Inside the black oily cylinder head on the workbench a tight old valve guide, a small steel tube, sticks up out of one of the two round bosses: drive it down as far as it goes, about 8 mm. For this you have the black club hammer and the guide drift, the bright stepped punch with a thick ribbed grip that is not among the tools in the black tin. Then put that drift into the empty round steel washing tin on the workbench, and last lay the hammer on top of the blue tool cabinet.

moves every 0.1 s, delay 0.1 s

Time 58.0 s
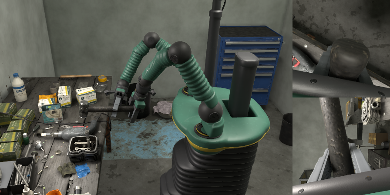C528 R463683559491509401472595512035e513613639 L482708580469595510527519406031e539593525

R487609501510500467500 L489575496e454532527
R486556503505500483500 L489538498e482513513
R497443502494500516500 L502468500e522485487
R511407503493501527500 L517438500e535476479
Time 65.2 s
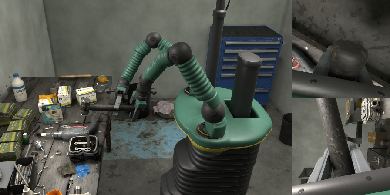C528 R461706563495517402494598518035e504628641 L481722582470595510530520407031e530599533

R497439502495501518500 L502467502
R507406500494501527500 L514440501
R513429495494499521500 L519467498
R503529497503499491500 L506528497e481514512
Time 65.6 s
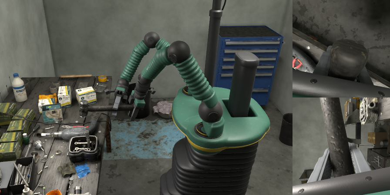C528 R462684564491510401473595512035e513614642 L482708583470595511528520406031e538593528

R490603499509500468500 L492574497e459532529
R489550501504500485500 L492538500e483514515
R497439501494500518500 L502469502e520485489
R509404501494501528500 L516438500e532476478
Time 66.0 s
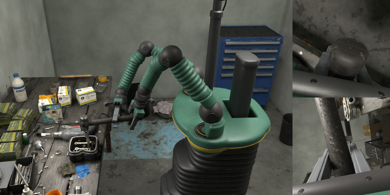C528 R457701565492515401489598516036e507623642 L477718584471595511529520406032e534596531

R515429494495499521500 L521465497
R503529496503499491500 L506528496
R489602499509500468500 L490575496
R488549502504500485500e480530496 L491538500
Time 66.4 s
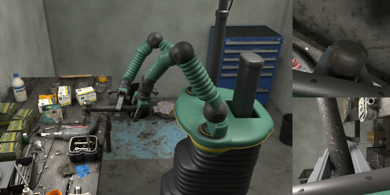C528 R461706564494519402494598519035e504627641 L481722582470595511530520407032e530599533

R498438501494500519500e520467502 L503468502e519485487
R510404501494501528500e534446503 L517438501e530477476
R515426494494499521500 L521465498e516490490
R503532495503499491500 L506528496e482513514
